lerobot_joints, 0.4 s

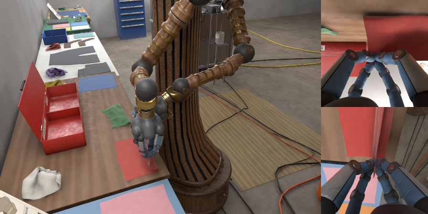R joints -12 -38 80 118 37 -105 -60, 42 -690 950, -3 -3 -100, 99 12 -3, 2, tips 0 -11 181, 13 2 183, 2 11 181, -12 -3 182. L joints -46 44 -89 78 54 -24 -57, -116 -533 950, -57 -63 -53, 77 -19 -60, 6, tips 0 14 176, 11 1 174, -1 -12 174, -11 0 174. Torso joints 532. Base. Camera 443 -1317 1599, -41 76 -51, 89 45 -3
{"right_j1.pos": -12.4, "right_j2.pos": -38.1, "right_j3.pos": 80.2, "right_j4.pos": 117.7, "right_j5.pos": 36.8, "right_j6.pos": -105.2, "right_j7.pos": -60.0, "right_grip.pos": 1, "right_thumb_x.pos": 0.0, "right_thumb_y.pos": -10.7, "right_thumb_z.pos": 180.5, "right_index_x.pos": 13.2, "right_index_y.pos": 2.3, "right_index_z.pos": 183.0, "right_middle_x.pos": 1.8, "right_middle_y.pos": 10.6, "right_middle_z.pos": 181.2, "right_ring_x.pos": -11.9, "right_ring_y.pos": -3.2, "right_ring_z.pos": 181.7, "left_j1.pos": -46.0, "left_j2.pos": 43.6, "left_j3.pos": -88.9, "left_j4.pos": 78.0, "left_j5.pos": 54.3, "left_j6.pos": -24.1, "left_j7.pos": -56.8, "left_grip.pos": 3, "left_thumb_x.pos": 0.0, "left_thumb_y.pos": 14.0, "left_thumb_z.pos": 176.2, "left_index_x.pos": 11.1, "left_index_y.pos": 1.4, "left_index_z.pos": 174.3, "left_middle_x.pos": -0.8, "left_middle_y.pos": -11.5, "left_middle_z.pos": 174.3, "left_ring_x.pos": -11.3, "left_ring_y.pos": -0.4, "left_ring_z.pos": 174.2, "t1.pos": 531.6, "forward.pos": 0.0, "left.pos": 0.0, "turn_left.pos": 0.0}

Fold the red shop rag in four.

{"right_j1.pos": -16.1, "right_j2.pos": -43.8, "right_j3.pos": 82.4, "right_j4.pos": 109.2, "right_j5.pos": 45.3, "right_j6.pos": -98.7, "right_j7.pos": -60.9, "right_grip.pos": 0, "right_thumb_x.pos": 0.0, "right_thumb_y.pos": 5.8, "right_thumb_z.pos": 170.8, "right_index_x.pos": -14.2, "right_index_y.pos": -0.1, "right_index_z.pos": 166.9, "right_middle_x.pos": 0.1, "right_middle_y.pos": -13.1, "right_middle_z.pos": 166.1, "right_ring_x.pos": 13.3, "right_ring_y.pos": 0.0, "right_ring_z.pos": 165.9, "left_j1.pos": -56.8, "left_j2.pos": 47.2, "left_j3.pos": -84.7, "left_j4.pos": 69.3, "left_j5.pos": 54.1, "left_j6.pos": -28.1, "left_j7.pos": -52.6, "left_grip.pos": 0, "left_thumb_x.pos": 0.0, "left_thumb_y.pos": 8.1, "left_thumb_z.pos": 172.4, "left_index_x.pos": 2.2, "left_index_y.pos": -0.4, "left_index_z.pos": 169.2, "left_middle_x.pos": 0.2, "left_middle_y.pos": -2.6, "left_middle_z.pos": 169.2, "left_ring_x.pos": -3.3, "left_ring_y.pos": -0.3, "left_ring_z.pos": 169.7, "t1.pos": 532.5, "forward.pos": 0.0, "left.pos": 0.0, "turn_left.pos": 0.0}
